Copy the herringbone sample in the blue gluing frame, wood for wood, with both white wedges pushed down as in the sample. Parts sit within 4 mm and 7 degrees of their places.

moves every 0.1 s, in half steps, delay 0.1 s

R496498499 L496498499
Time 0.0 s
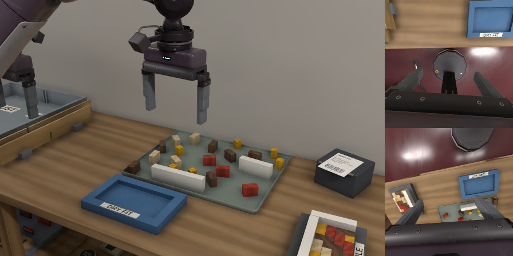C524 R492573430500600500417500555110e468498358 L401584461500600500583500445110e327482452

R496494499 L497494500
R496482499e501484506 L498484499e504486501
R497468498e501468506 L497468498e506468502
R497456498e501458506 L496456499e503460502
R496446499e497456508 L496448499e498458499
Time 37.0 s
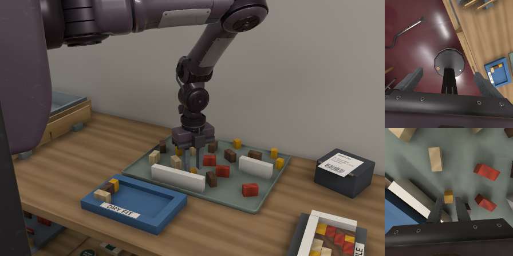C524 R501645500500600499590500544028e522523451 L356556452500600500585500552110e332454381

hold
hold
hold
R500498497502498501489
R500498497
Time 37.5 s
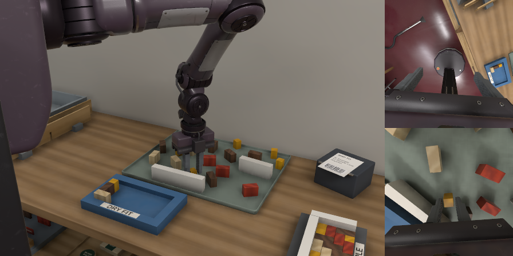C524 R501647500500600500590500544028e521523453 L356556452500600500585500552110e332454381

R500498497500500500500
hold
hold
hold
R498494496500500500495
R498472496
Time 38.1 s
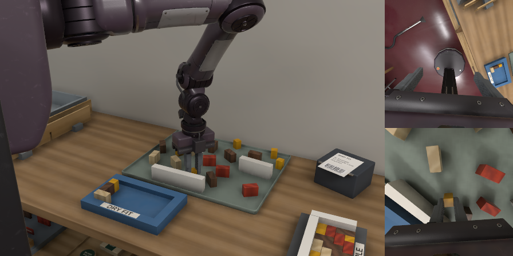C524 R501647500500600500590500544020e521523452 L356556452500600500585500552110e332454381

R498448496e514496468
R489434489500494500500e516498457
R470432477500486500500
R441454455500474500500
R416478438500462500500
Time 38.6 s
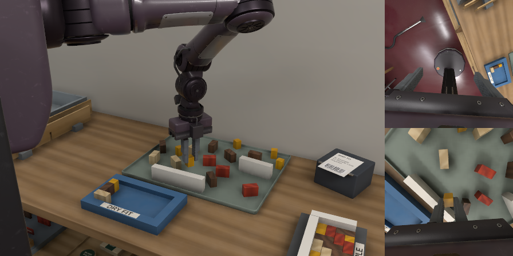C524 R498634498500600500587500549019e525522443 L356556452500600500585500552110e332454381

R404494431498456499500
R400498430498456499500e495508519
R401500429500456500500
R405500429502458501500
R410506430499468502500
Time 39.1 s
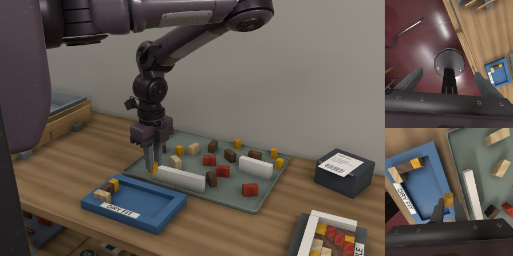C524 R472631480501600500561499579019e524522445 L356557452500600499585500552110e332454381

R415512437499478502500
R432516450
R450516464500498500500
R473508479
R492500491
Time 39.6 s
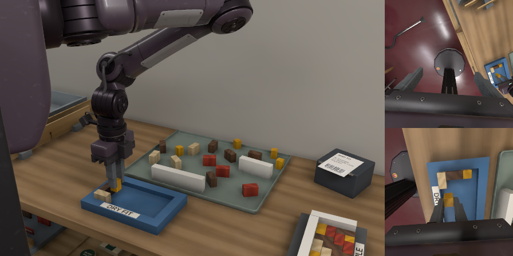C524 R452635465500600500546500589019e516526463 L356556452500600500585500552110e333454381

hold
hold
hold
hold
R500500500
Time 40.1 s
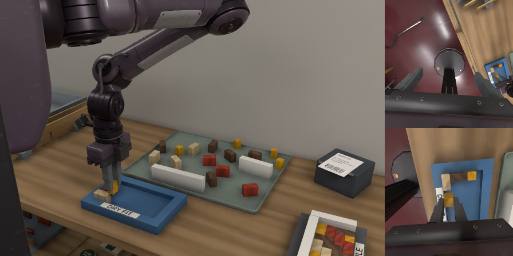C524 R451635464500600500546500589019e515527464 L356556452500600500585500552110e333454381

R500500500
hold
hold
R500516497
R500532497
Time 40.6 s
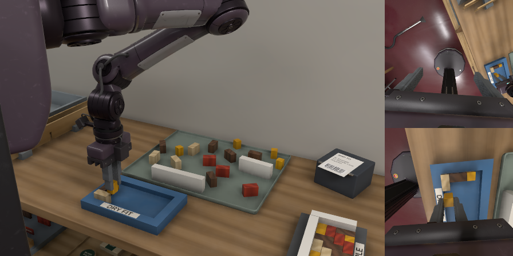C524 R451636464500600500546500589019e515527464 L356556452500600500585500552110e333454381

R498538496
R496534495
R492524494
R490512493
R492504497
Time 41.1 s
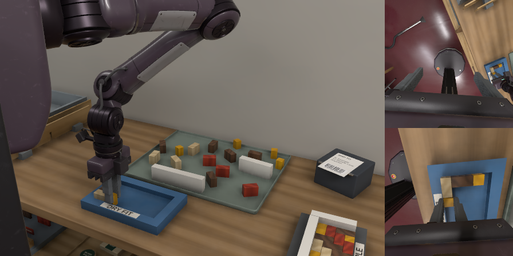C524 R450645463500600500546500589019e511530469 L356556452500600499585500552110e333454381

R494500498
hold
hold
R498498499500500500500
hold
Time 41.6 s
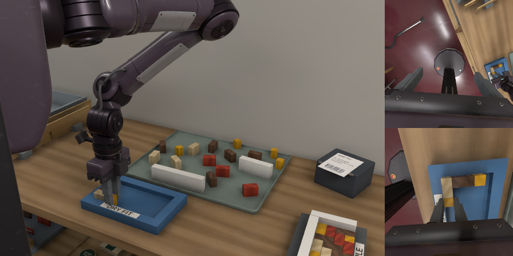C524 R450645463501600500546500589019e510530470 L356556452500600500585500552110e332454381

hold
hold
R500498497
hold
hold
hold
R500498497500500500528
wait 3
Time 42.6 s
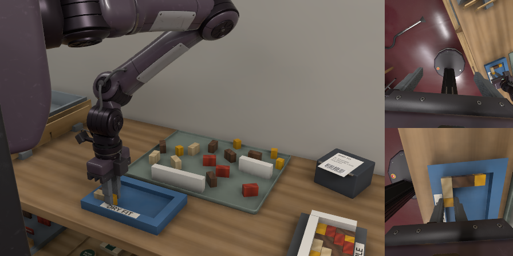C524 R450645463501600500546500589019e510530469 L356556452500600500585500552110e333454381

hold
hold
hold
hold
R498492499
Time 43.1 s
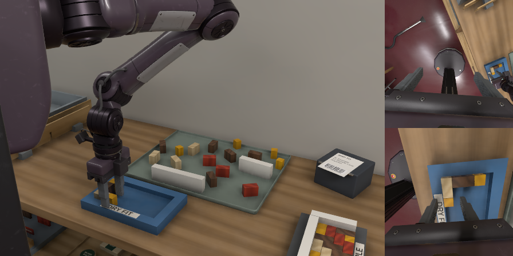C524 R450645463501600500546500589047e510530469 L356556452500600500585500552110e333454381

R497466500
R501446516502498501500
R516454558502496501500
R532470596500494500500
R539486616498492499500
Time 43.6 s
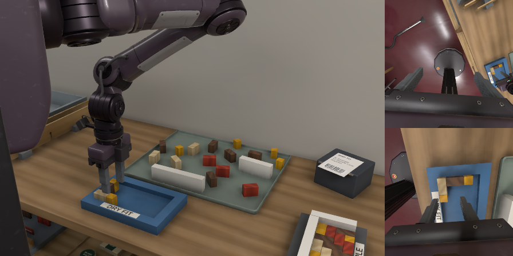C524 R451636469500600501544500590047e515527464 L356556452500600500585500552110e333454381

R542496626498492499500
R541500627500492500500
R542500623503492500500
R539502616503494500500
R537508607500496500500
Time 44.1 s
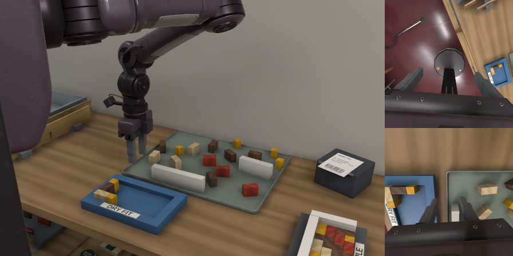C524 R463635504500600500537500593047e513526466 L356557452500600499585500552110e332454381

R530512586
R522514563
R511508531
R502500507
hold
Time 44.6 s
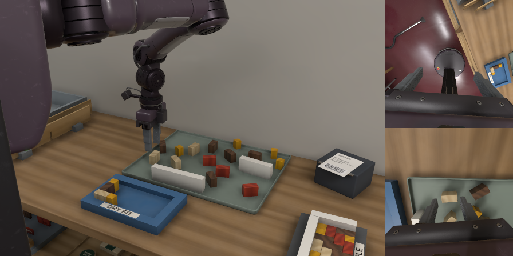C524 R470639526499600499536501593047e506529474 L356557452500600499585500552110e332454381

hold
hold
hold
R500498497
R501498496
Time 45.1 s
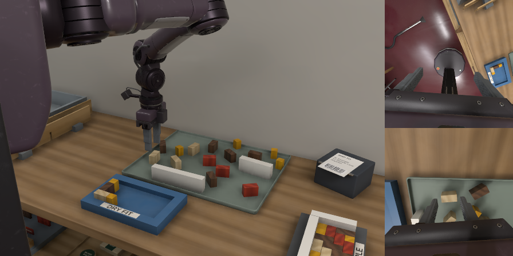C524 R470638526500600500536501593047e506529474 L356556452500600500585500552110e332454381

hold
hold
hold
R500500497
R500516497e490502510
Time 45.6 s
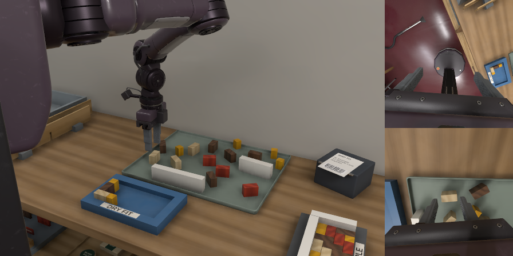C524 R470638525500600500536501593047e506529474 L356556452500600500585500552110e332454381

R500534497e483504515
R498538499
R500534497
R501518496
R500502497
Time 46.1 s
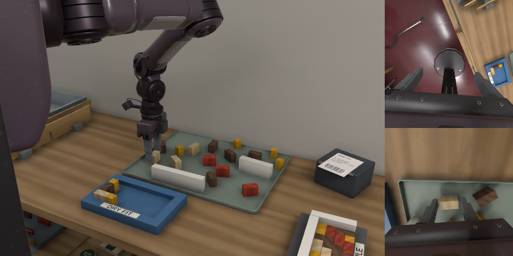C524 R470647525500600499536501593047e503531477 L356557452500600499585500552110e332454381

hold
hold
R500498497
hold
R500498497501500498489
hold
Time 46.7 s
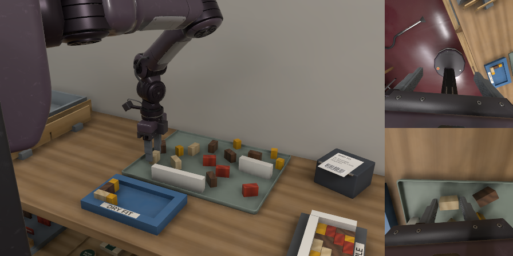C524 R470647526500600500536500593047e503531477 L356556452500600500585500552110e332454381

hold
hold
hold
hold
R500484497500500500495
R500460497
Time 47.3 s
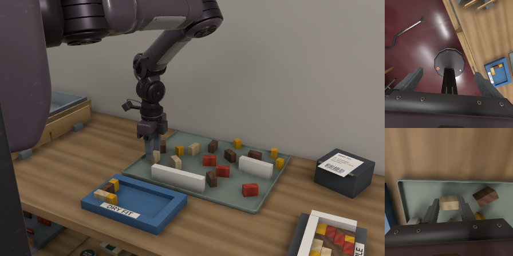C524 R470647525500600500536500593040e503531477 L356556452500600500585500552110e332454381

R497440490500508500500
R493430477500522500500
R489440459500540500500
R484466442500556500500
R479486436500566500500
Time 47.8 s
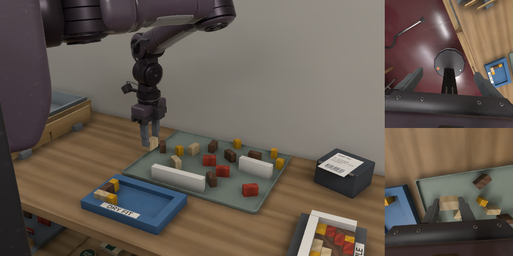C524 R468632519500600500556500583040e510527471 L356556452500600500585500552110e332454381

R480496434500570500500
R481500433499572502500
R480500431499570502500
R479498433500570500500
R479498433500570500500
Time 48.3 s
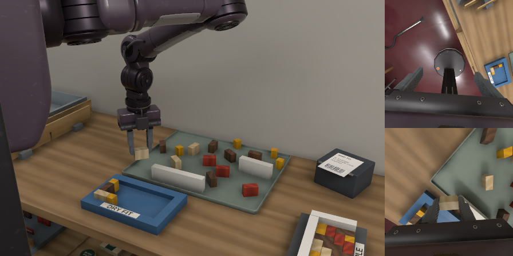C524 R463632501500600500596500529040e515525464 L356556452500600499585500552110e332454381

R480498431500570500500
R480498431500570500500e507502488
R479502426500564500500e504504488
R476510413497554500500e501504496
R475514418500538500500
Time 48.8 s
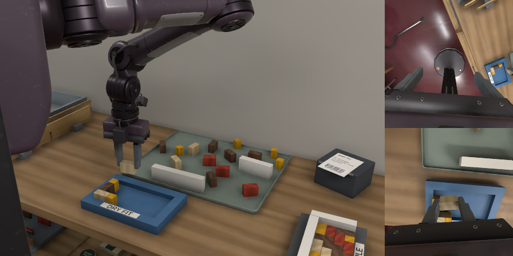C524 R457632481500600500594500466040e517525460 L356556452500600499585500552110e333455381

R480516431500516500500
R485512453
R493504480
R499500494500500500500
hold
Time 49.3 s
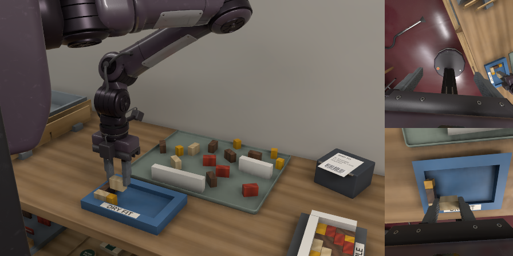C524 R454635469500600500589500455040e516526461 L356556452500600500585500552110e333454381

hold
R500514497
R500530497
R498538496
R498536496
R496526495
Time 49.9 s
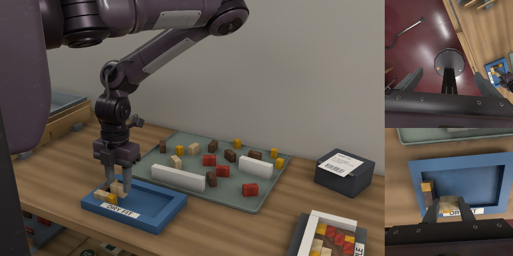C524 R454641469500600500589500455040e514527464 L356556452500600500585500552110e333454381

R496514492
R496504492
hold
hold
R499498494500500500510
R499498494500500500505
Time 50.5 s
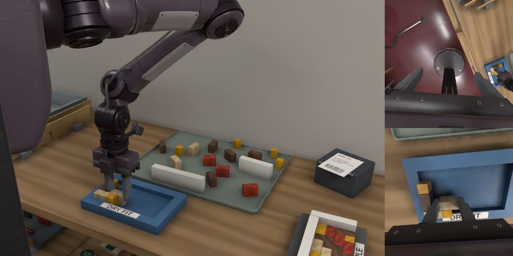C524 R453645468500600500589500454040e513529467 L356556452500600499585500552110e333454381

hold
hold
hold
hold
hold
hold
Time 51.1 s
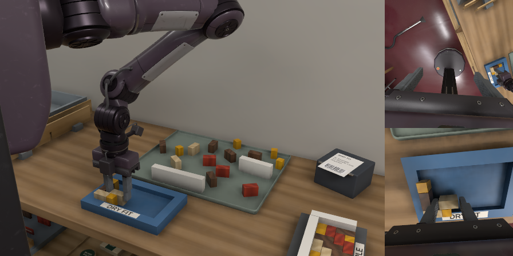C524 R453645468500600500589500455045e513529467 L356556452500600500585500552110e333454381

R498486499
R500462497
R519450505500492500500
R552454518500476500500
R581470530500462500500e545468416
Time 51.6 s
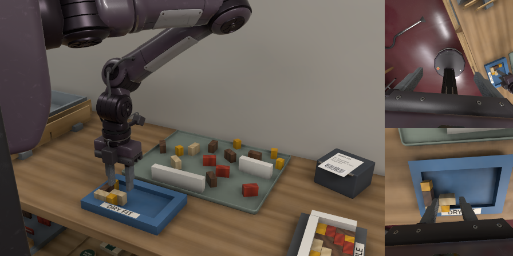C524 R456637469500600500591500459045e516526462 L356557452500600499585500552110e333454381

R597488537500454500500e535476418
R604496542500450500500e523478434
R607498542500448500500e515478448
R607500542500448500500e509484462
R604500542501450498500
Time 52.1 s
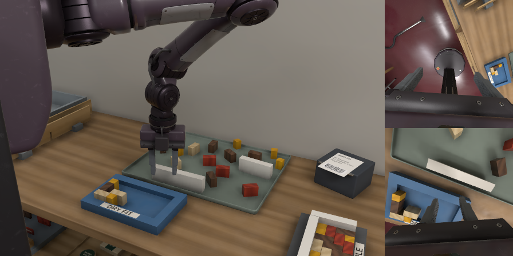C524 R484635481500600499600500504045e525518441 L356556452500600500585500552110e332454381

R602502541501458498500
R597508537500472500500
R582512531500486500500
R563512523501494498500
R540508513e500510507
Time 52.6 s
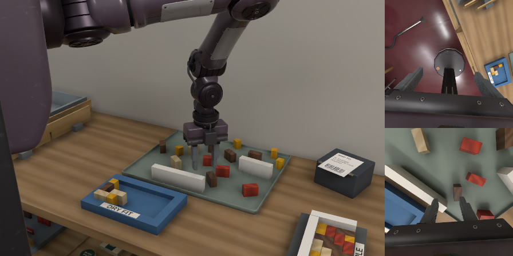C524 R510637492500600499595500532045e525515440 L356556452500600500585500552110e332454381

R515502504e500508503
R501498498
hold
hold
R500518497500504500483
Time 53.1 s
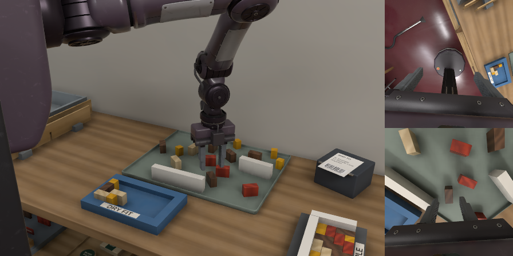C524 R514638493500600500595500532045e525516441 L356556452500600500585500552110e332454381

R500536497500508500500
R500540497
R500534497502502501500
R500518497
hold
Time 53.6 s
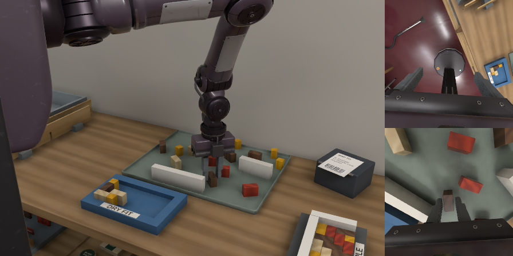C524 R514647494500600500596500528028e523519447 L356557452500600499585500552110e332454381

hold
hold
R498498499500500500488
hold
hold
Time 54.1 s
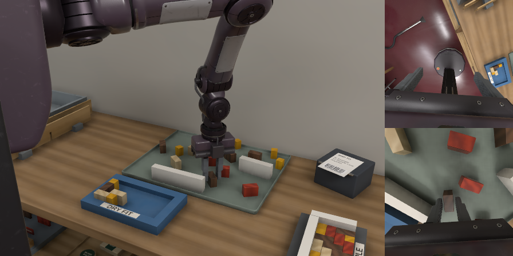C524 R514647493500600500596500528028e523519447 L356556452500600500585500552110e332454381

hold
hold
hold
R500494497501500498496
R500474497
R496450495500502500500
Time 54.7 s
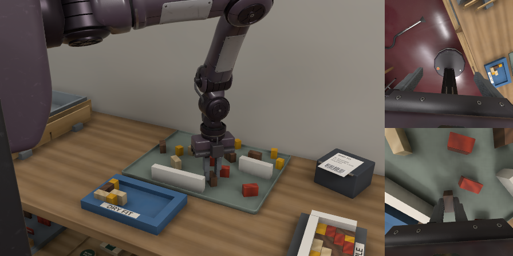C524 R514646494500600500596500528020e523519447 L356556452500600499585500552110e332454381

R483432492500508500500e510488457
R464430488500516500500
R431452477500532500500
R399480470499546502500
R384494466499550502500e497518520
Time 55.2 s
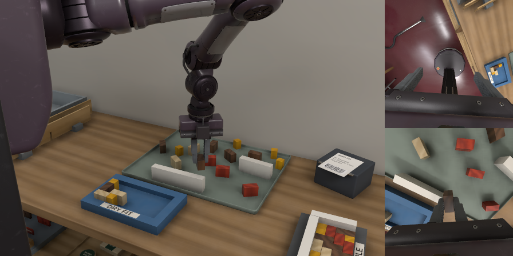C524 R503632490500600501600500509020e526515436 L356556451500600500585500552110e332454381

R383498465500552500500e495524529
R384500466500552500500e490522545
R386500465500550500500e485524559
R391506464500540500500
R400514469499526502500
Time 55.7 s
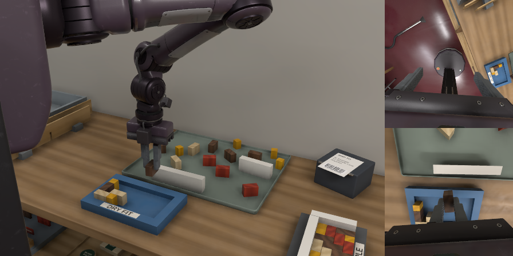C524 R470632481500600500593500463020e524521446 L356556452500600500585500552110e332454381

R420516473499514502500
R442514480
R469508488
hold
hold
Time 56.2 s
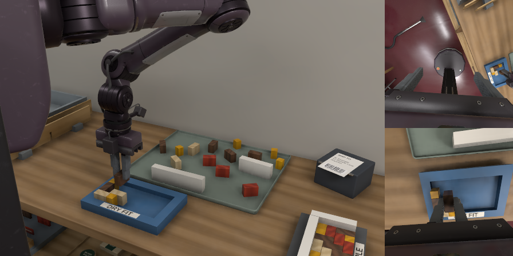C524 R454636476500600500589500454020e516526462 L356557452500600499585500552110e333454381

hold
R500514497
R498532499
R498538499
R498534496
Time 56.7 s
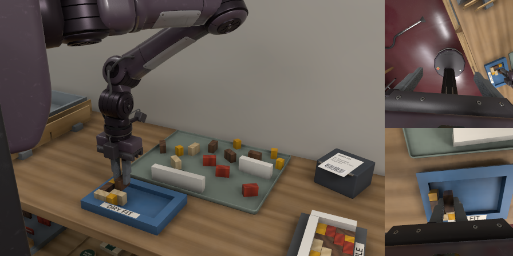C524 R454640476500600500589500454020e514526464 L356556452500600500585500552110e332454381

R498524493
R499514489
R499506492
R498500493
hold
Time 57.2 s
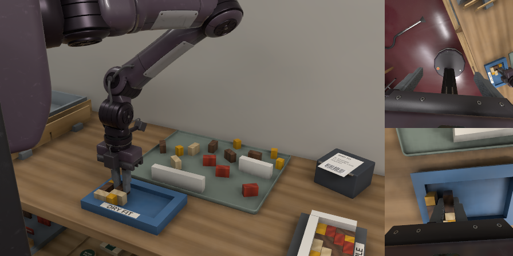C524 R454645475500600500589500454020e512528467 L356556452500600500585500552110e332454381

hold
R500498497500500500500
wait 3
R500498497500500500510
R500498497500500500505
hold
